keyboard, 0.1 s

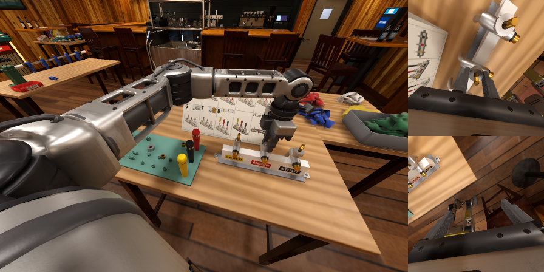R 423 143 35, 0 100 0, 82 0 -57, 110. L 219 337 328, 0 100 0, -4 0 -100, 29. Base. Head 34 42. Camera 454, 0 67 74, 100 0 0

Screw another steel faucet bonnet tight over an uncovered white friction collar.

L> e11 x29
